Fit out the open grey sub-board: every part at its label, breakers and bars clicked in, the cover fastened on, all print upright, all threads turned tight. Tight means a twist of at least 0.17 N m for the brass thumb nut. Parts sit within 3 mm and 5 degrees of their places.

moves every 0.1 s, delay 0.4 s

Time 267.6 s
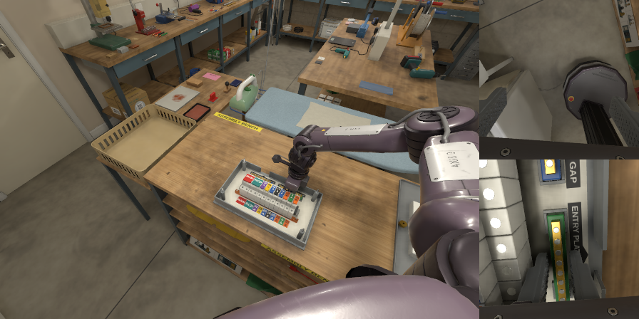C549 R551681360499600500550500587022e590565315 L371599265500600500584500554110e388509194 E479549

R500470499
R500483499
hold
hold
hold
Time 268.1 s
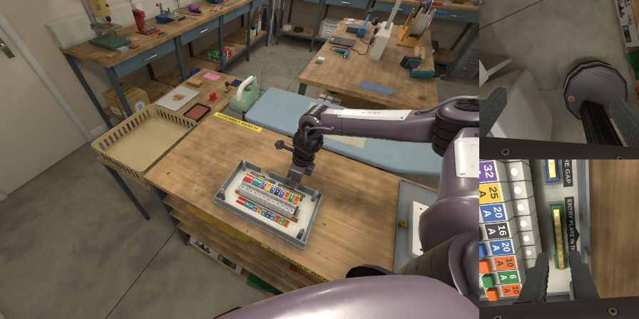C549 R551660360499600501550500586022e597556311 L371599265500600500584500554110e388509194 E479549

hold
hold
B499498498
B496493490
B492486478
B488478467
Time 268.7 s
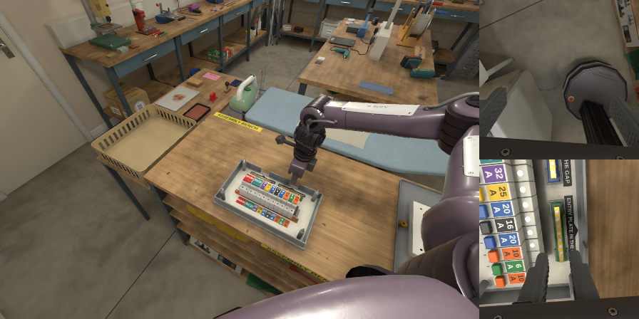C549 R551658360499600500550500586022e597556311 L371599265500600500584500554110e388509194 E479549

B484470457
B480464448
B476460440
R501499499 B473456434
Re495497504 B472453429
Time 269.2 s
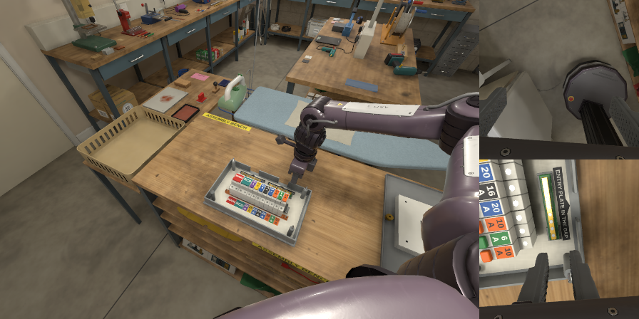C549 R552658360500600500550500586022e600556311 L373600265501600500584499554110e391509194 E479549

B470451426
B469450424
B469449423
B470450424
B471453429
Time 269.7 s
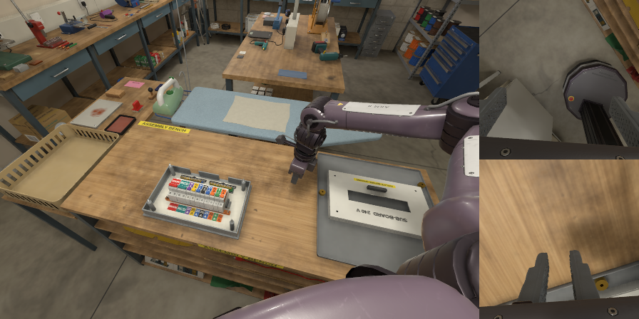C549 R551658359499600500550500586022e598555310 L372599264500600500584500554110e389509193 E479549

B474456434
B476460439
B479465447
B483471457
B488477466
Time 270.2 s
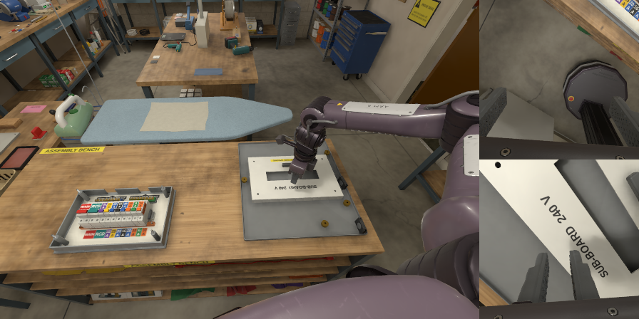C549 R551658359499600500550500586022e596555310 L371599265500600500584500554110e387509193 E479549

B492485476
B496492488
hold
hold
hold
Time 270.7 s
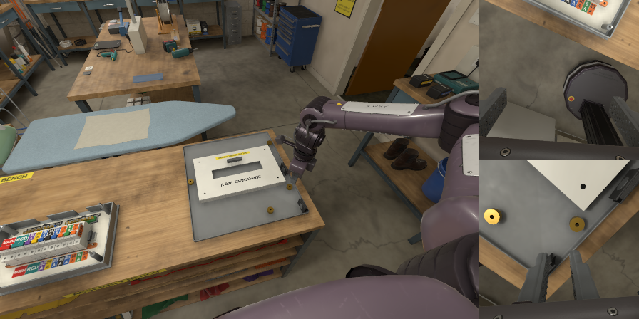C549 R550658360499600500550500586022e596555311 L371599265500600500584500554110e387509195 E479549

hold
hold
R506495486500514500514
R508493475500527500500
R507504473500531500500
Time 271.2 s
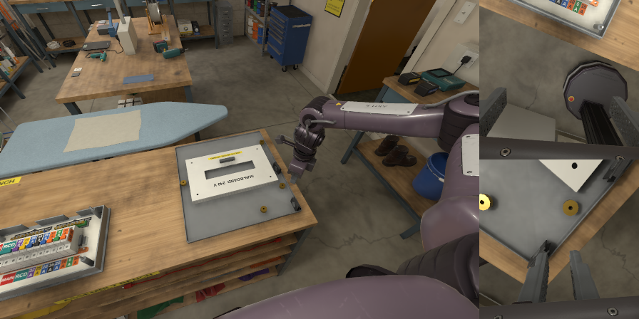C549 R551658360500600500550500586022e598555311 L371600265500600500584500554110e389509194 E479549

R506518477500532500500
R503521487500532500500
R501518495500529500500
R500511499500518500500
R501503499
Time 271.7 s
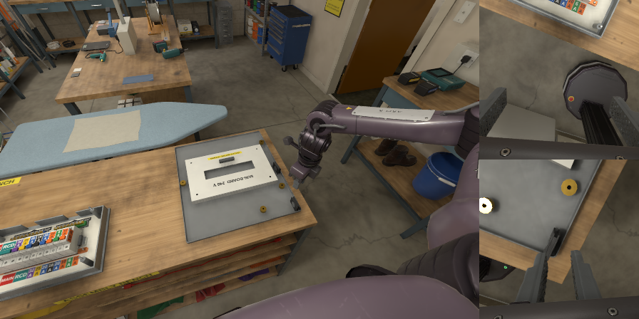C549 R553658352500600500575500566032e602556306 L371599265500600500584500554110e388509194 E479549

hold
hold
hold
hold
hold
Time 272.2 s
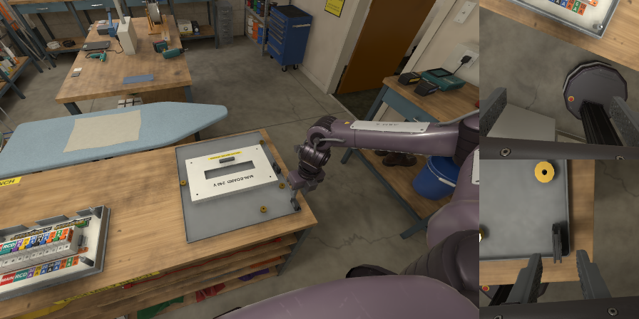C549 R554666348500600500595500530036e603560306 L371599265500600500584500554110e388509194 E479549

R499500500
hold
hold
hold
R500513496500502500489
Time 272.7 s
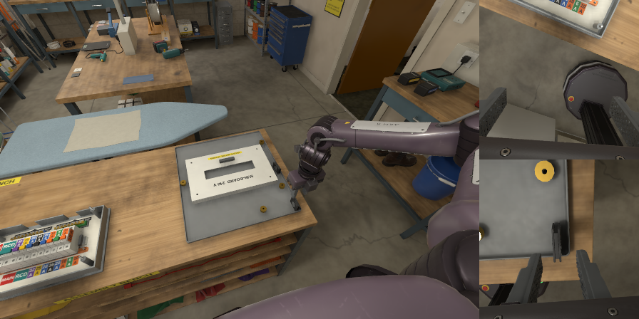C549 R554666348500600500595500531036e603560306 L371599265500600500584500554110e388509194 E479549

R500528494499504500500
R501531495499504500500e489508509
R501527498e489509508
R500519499e492509505
R500513498e494506504
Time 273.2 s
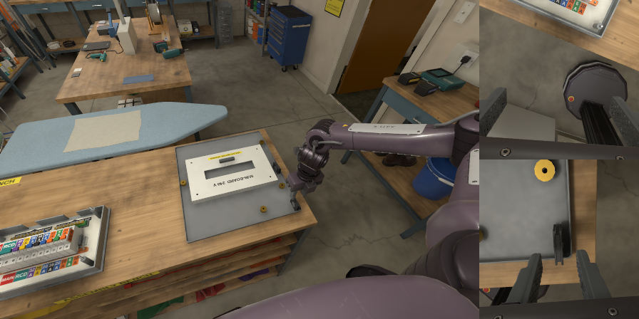C549 R554670348500600500596500529036e602560307 L371599265500600500584500554110e388509194 E479549

R500506499
hold
hold
R501500499500500500475
hold
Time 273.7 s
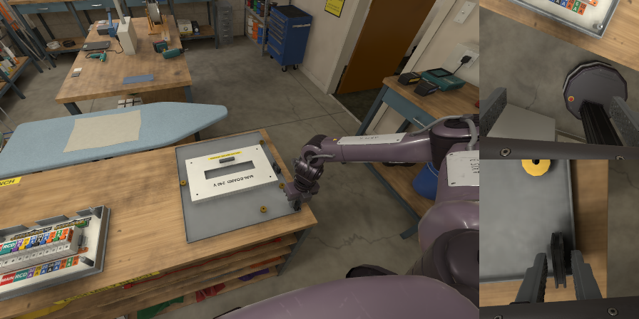C549 R554682347500600499597500526025e598565309 L371599265500600500584500554110e388509194 E479549

hold
hold
hold
hold
hold
hold
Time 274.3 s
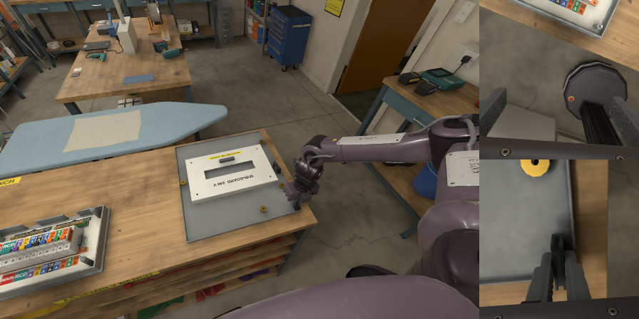C549 R554682347500600499597500526011e598565310 L371599265500600500584500554110e388509194 E479549

R500483499
R500466499
R501454499
R501449498
R501454499
R500465499
R500481499
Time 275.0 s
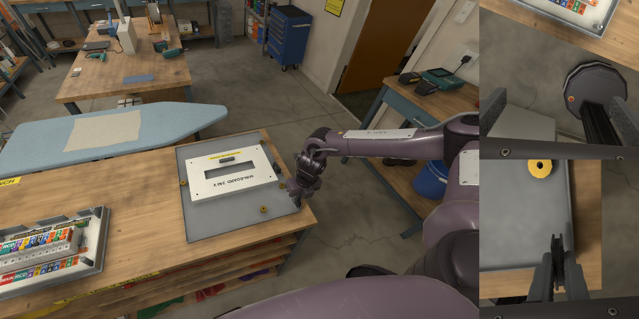C549 R554672347500600500597500526010e601562308 L371599265500600500584500554110e388509194 E479549

hold
hold
hold
R500499499
hold
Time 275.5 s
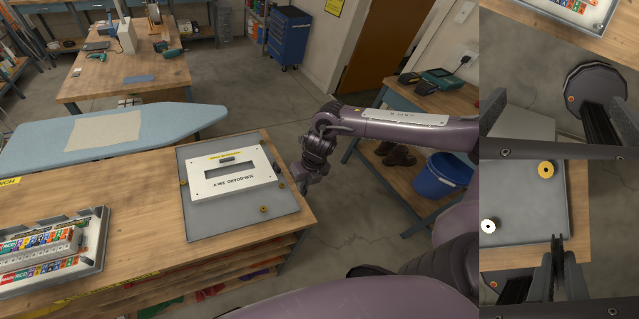C549 R554654347500600499597500526010e606556303 L371599265500600500584500554110e388509194 E479549

B501502503
B504508511
B508516522
B511525533
B515533543
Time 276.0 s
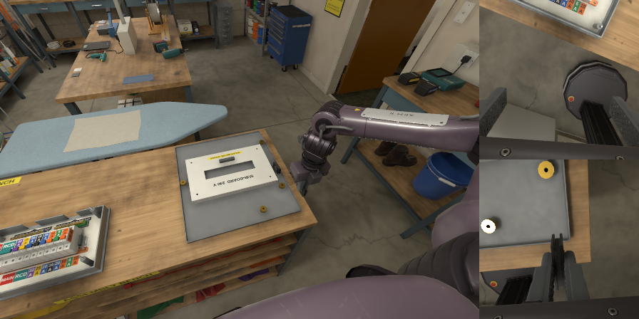C549 R554654347500600499597500526010e606556303 L371599265500600500584500554110e388509194 E479549

B518540552
R498498498 B520546560
B521550567
B522553571
B523556574
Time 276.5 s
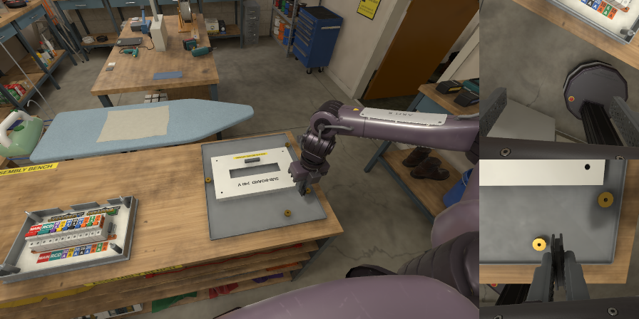C549 R552654347500600499597501526010e608556301 L370599265500600500584500554110e389509196 E479549

B523558576
B523558577
B523556575
R500499498501500500500 B523553571
R501499498 B521549565
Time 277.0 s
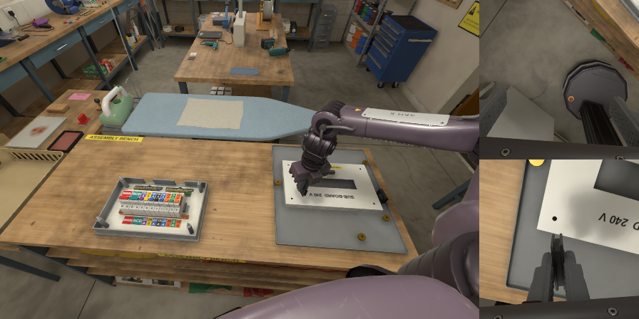C549 R554654347500600499597501526010e611556299 L371599265500600500584500554110e391509196 E479549

B519544559
B516538551
B513531541
B510523531
B507514520
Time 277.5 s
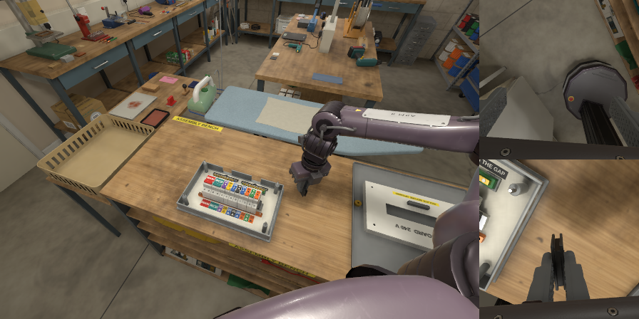C549 R554654346500600500597500526010e612556299 L372600265501600500584500554110e392509195 E479549

B504506509
hold
hold
hold
hold
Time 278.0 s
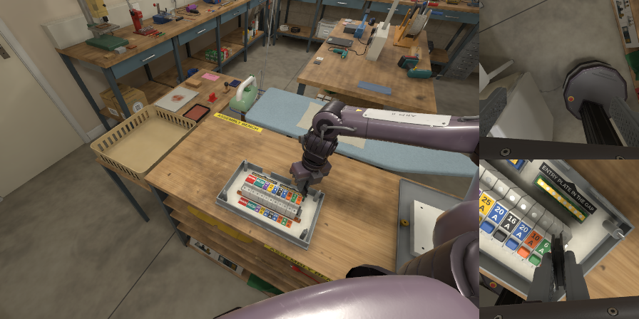C549 R555653347500600500597500526010e608556303 L372600265501600500584499554110e390509194 E479549

hold
hold
hold
hold
hold
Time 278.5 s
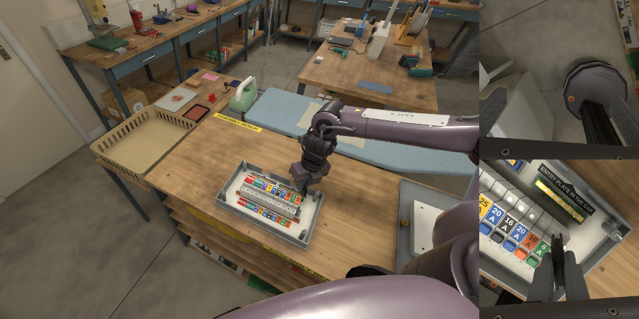C549 R553654347500600500597500526010e605556303 L371599265500600500584500554110e388509194 E479549

R494490510500489500500
R485481522500479500500
R474483537500476500500
R467491548500475500500
R463498553501475500500
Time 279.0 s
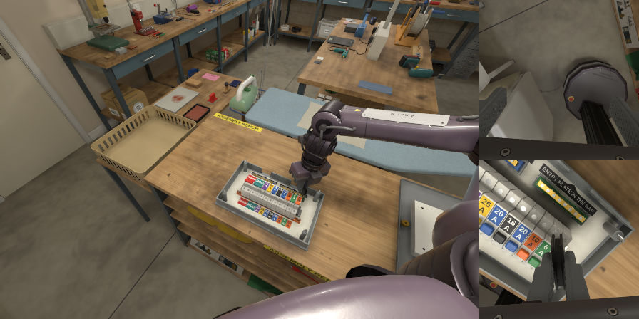C549 R553653347500600500596500528010e606556303 L371599265500600500584500554110e388509194 E479549

R465504551501475500500e440498531
R472511542501475500500
R479518532501477500500
R490530516501484500500
R498536505501492500500
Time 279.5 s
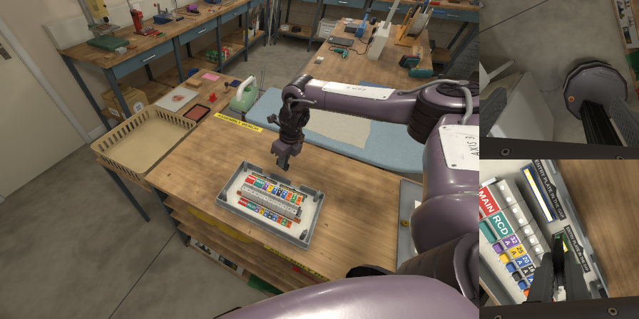C549 R538648371500600499572501569010e587555318 L371599265500600500584500554110e389509194 E479549

R502532500
R503522499
R502510498
hold
R501499498
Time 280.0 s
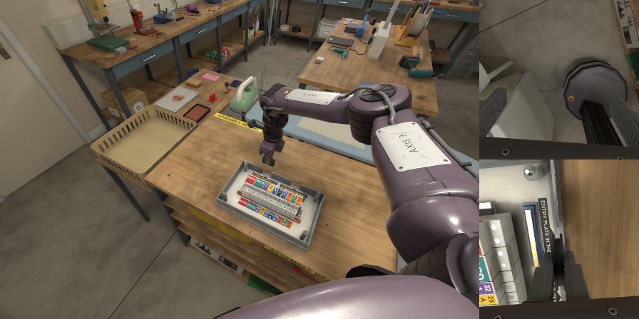C549 R530664384500600500549500587010e564562325 L372600265500600500584500554110e389509193 E479549

hold
hold
hold
R502500498
hold
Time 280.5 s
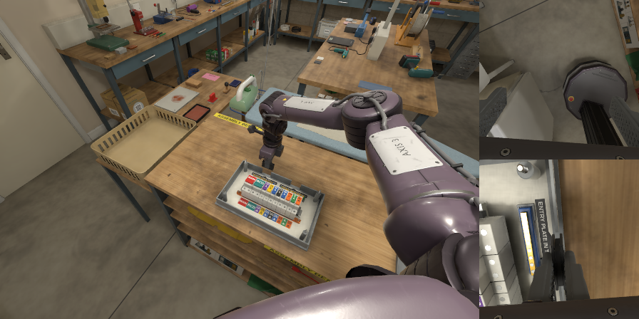C549 R530667384500600500549500587010e563564325 L372600265500600500584500554110e389509193 E479549

R502499498
hold
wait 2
R500505499
R500509499
R500507498
